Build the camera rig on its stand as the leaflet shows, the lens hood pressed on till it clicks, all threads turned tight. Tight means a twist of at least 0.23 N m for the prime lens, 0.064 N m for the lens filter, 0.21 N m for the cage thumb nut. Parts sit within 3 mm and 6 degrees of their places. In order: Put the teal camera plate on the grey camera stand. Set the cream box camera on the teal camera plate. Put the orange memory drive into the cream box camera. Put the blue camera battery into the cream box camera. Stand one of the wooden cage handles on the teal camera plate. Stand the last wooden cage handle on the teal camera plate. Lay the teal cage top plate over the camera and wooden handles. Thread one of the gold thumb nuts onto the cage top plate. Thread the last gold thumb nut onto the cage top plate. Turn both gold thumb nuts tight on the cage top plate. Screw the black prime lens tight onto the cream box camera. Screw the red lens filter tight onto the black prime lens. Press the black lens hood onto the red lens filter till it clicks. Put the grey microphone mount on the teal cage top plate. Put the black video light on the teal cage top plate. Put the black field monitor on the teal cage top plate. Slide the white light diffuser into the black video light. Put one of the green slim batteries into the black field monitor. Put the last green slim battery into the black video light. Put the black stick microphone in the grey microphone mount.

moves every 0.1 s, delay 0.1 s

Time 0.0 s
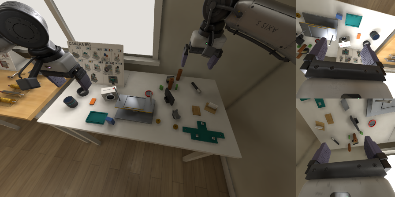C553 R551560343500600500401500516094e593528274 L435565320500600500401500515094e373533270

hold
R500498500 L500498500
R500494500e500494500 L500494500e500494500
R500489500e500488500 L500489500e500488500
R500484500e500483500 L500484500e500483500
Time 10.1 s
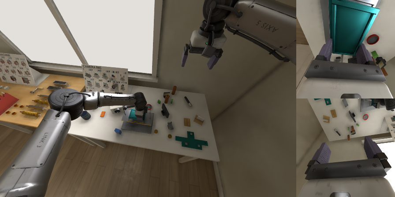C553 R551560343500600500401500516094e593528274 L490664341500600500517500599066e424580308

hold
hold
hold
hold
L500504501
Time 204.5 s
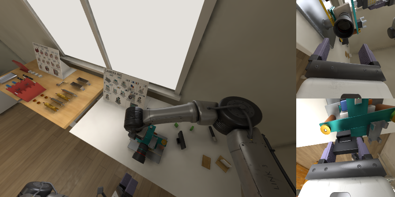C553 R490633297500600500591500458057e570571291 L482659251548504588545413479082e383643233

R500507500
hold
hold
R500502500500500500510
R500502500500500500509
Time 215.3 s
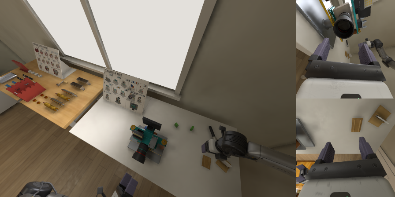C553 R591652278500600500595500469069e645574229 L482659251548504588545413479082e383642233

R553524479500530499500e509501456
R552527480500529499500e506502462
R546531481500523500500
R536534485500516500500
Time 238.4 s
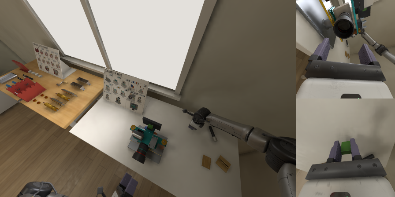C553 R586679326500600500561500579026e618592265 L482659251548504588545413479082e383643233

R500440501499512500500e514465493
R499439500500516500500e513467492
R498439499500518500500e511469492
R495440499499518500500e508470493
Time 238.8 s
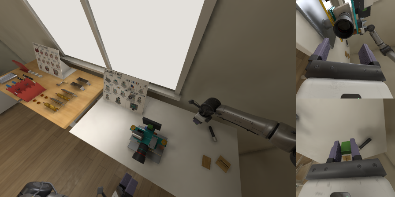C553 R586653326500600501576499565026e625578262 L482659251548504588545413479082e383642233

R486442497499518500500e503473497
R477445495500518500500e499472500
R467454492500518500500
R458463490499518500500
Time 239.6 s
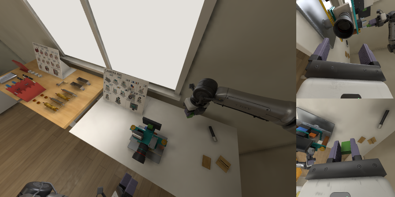C553 R556617319501600500599499516026e619558267 L482659251548504588545413479082e383643233

R441493486500519500500e465490525
R441493486500519500500e463490524
R441494486500518501500e459491523
R441495486499518501500e457491521
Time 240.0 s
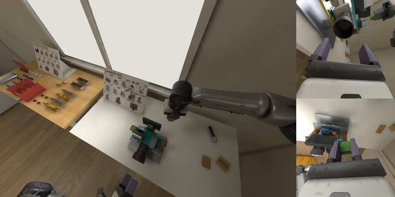C553 R530615313500600500599500488026e605555277 L482659251548504588545413479082e383643233

R441496486499518500500e453493520
R442499486500517500500
R448506487500512500500
R456512489500508501500
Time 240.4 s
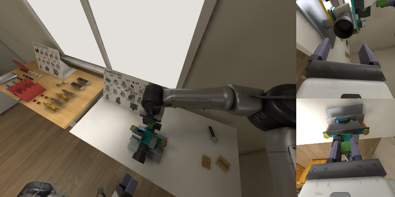C553 R504614307500600500593499463026e584552286 L482659251548504588545413479082e383643233

R471520493500505501500
R484526496
R494527499
R499522500
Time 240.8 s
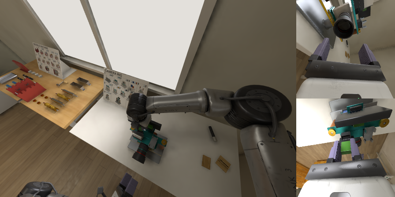C553 R493624304500600499591500458026e572557290 L482659251548504588545413479082e383643233

R501512500
hold
R500500500
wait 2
R500503499
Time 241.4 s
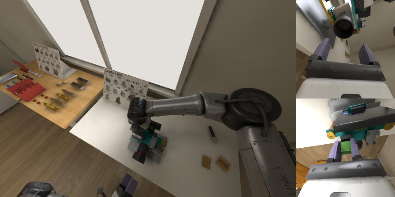C553 R493628304500600499591500458026e571560290 L482659251548504588545413479082e383643233

R499507498501501500500
R499509498
R500508499
R500505500
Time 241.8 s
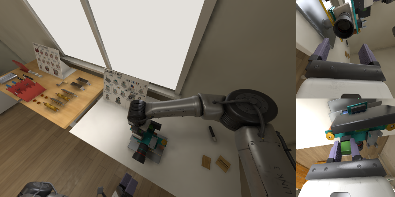C553 R493631303500600500590500457026e570562291 L482659251548504588545413479082e383643233

hold
hold
hold
R501508500
R501514500
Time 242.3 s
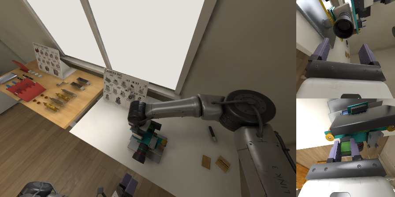C553 R493632303500600500590500457026e570563291 L482659251548504588545413479082e383643233

R500510500
hold
hold
R500502500500500500510
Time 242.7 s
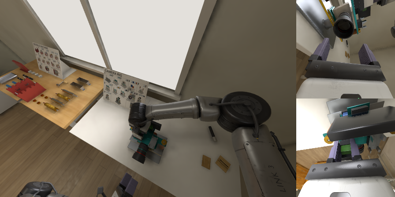C553 R493636303500600500590500457026e570565291 L482659251548504588545413479082e383643233

R500502500500500500509
hold
hold
R500492501
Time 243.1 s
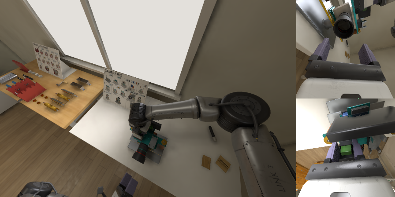C553 R493636303500600500590500457036e570565291 L482659251548504588545413479082e383643233

R500480501
R502466500
R507455500500499500500
R514454500500498500510
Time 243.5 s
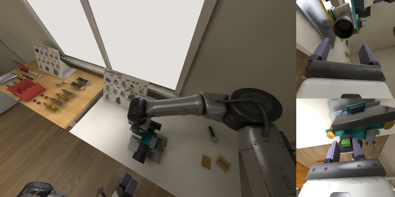C553 R494625303500600500590500457036e571560290 L482659251548504588545413479082e383643233

R522464500500498499500
R533478500499497499500e531484489
R543492499499496500500e541492486
R551506500499496500500
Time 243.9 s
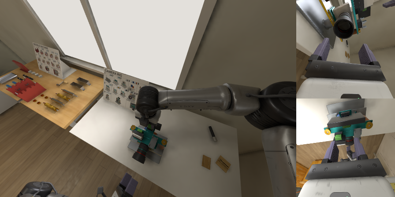C553 R505612303500600500592500461046e581551287 L482659251548504588545413479082e383643233

R555517500499496500500
R556523500499495500500
R556526500500495500500
R556526500500495500500
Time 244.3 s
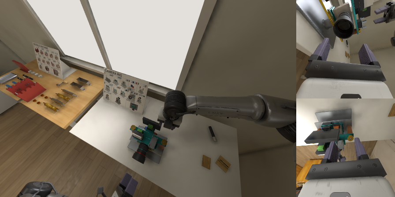C553 R529619303500600499595500468046e602555279 L482659251548504588545413479082e383643233

R556527499499495500500e538513473
R555526499499495499500
R556526500500495499500
R556527500500495500500
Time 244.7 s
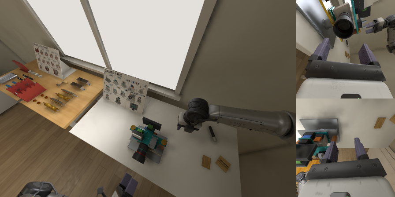C553 R554631303500600498597499475046e620561267 L482659251548504588545413479082e383643233

R556526500499495500500
R555526500499495500500e523510471
R555526500500495500500
R556526500500495500500
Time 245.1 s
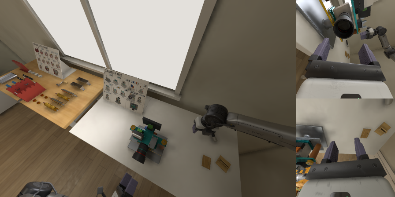C553 R578642303500600497599500483046e632567253 L482659251548504588545413479082e383642233

R556526500500495500500
R555527500500495500500
R554529500500495499500e508510484
R552532499500496499500e505510489
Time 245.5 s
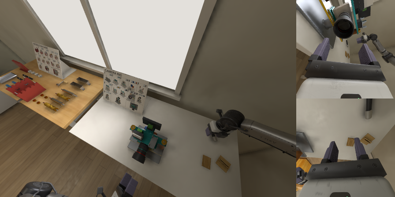C553 R603654303500600497600500491046e639572242 L482659251548504588545413479082e383643233

R548536500500496500500e502514494
R540542499500496500500e499519499
R530546499e495520506
R518542499500499500500
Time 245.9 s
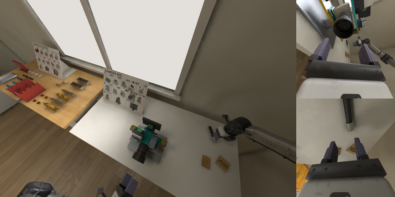C553 R623672303500600496600500496046e640579239 L482659251548504588545413479082e383642233

R507531500
R501518500
R499507500
hold
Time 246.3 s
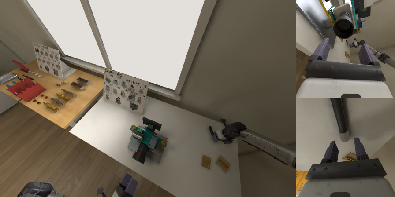C553 R626684302500600496600500497046e638586242 L482659251548504588545413479082e383643233

hold
hold
hold
R500509500
R500519499
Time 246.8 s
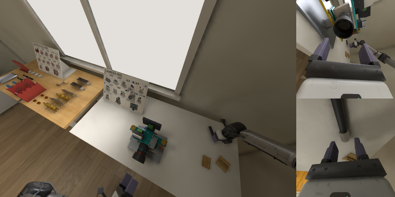C553 R626684302500600496600500497046e638586242 L482659251548504588545413479082e383643233

R499523499
R499519499
R500511500
hold
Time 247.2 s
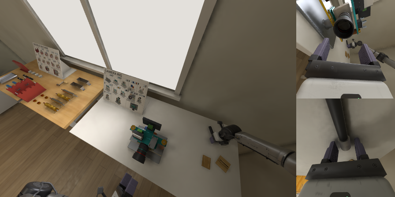C553 R626693302500600496600500497046e636591244 L482659251548504588545413479082e383643233

hold
R500500500500499500460
R500500500500499500460
R500500500500500500460
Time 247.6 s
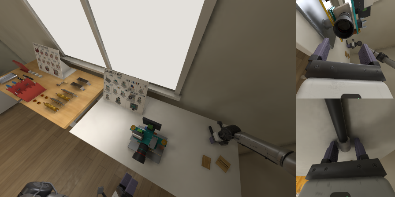C553 R626693302500600496600500498046e635592244 L482659251548504588545413479082e383643233

hold
hold
R500500500500500500460
hold
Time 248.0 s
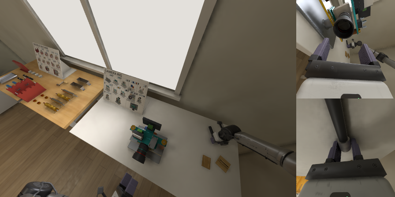C553 R626693302500600496600500498026e635592244 L482659251548504588545413479082e383643233

hold
hold
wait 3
R498488499
R494475498
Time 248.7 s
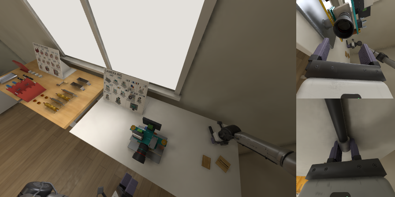C553 R626693302500600496600500498025e635592244 L482659251548504588545413479082e383643233

R483467494500501500500
R468465489500503500500
R456466486500504500500e507479493
R450470484500505500500e504483497
